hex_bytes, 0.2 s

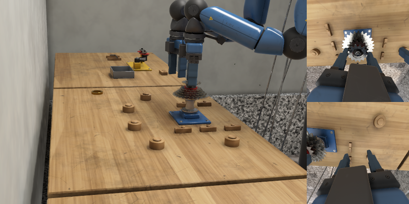R 96 308 1485, 0 100 0, -47 0 88, 56. L 134 296 1318, 0 100 0, 4 0 100, 60. Base. Camera 430, 1 27 96, 100 -3 0

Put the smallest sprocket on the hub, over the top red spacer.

80080080080080080068B80880A8528008008007E8800800800
